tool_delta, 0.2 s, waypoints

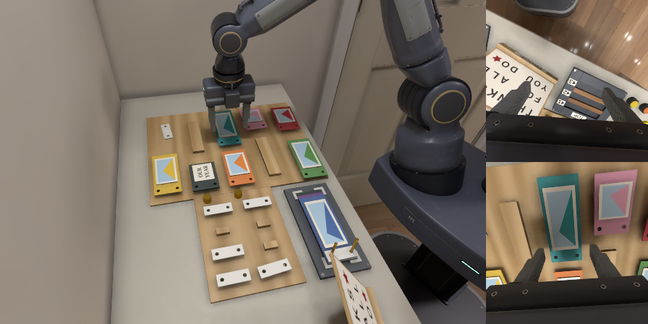R -19 504 644, 1 100 0, 98 -1 22, 69. L 306 354 61, 0 100 0, 56 0 -83, 110. Base. Camera 551, 2 70 71, 100 -3 0

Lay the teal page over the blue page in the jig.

R502499507500501500500 L500500500 B500500500
